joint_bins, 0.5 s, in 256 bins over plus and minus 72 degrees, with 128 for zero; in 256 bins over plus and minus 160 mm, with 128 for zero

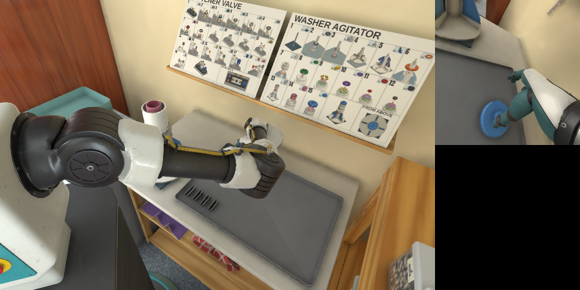R joints -9 64 69 96 -42 -46, 350 -618 84, 0 1 -100, 98 20 0, 96, tips 15 -12 123, 24 106 124, 6 106 125, -10 40 66, -21 39 59. Torso joints 426. Base. Camera -299 -286 820, 70 -22 -68, -27 -96 3

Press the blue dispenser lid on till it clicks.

126 130 116 142 127 113 255 128 128 128 128 128 128 128 128 128 128 128 128 128 128 128 128 128 128 128
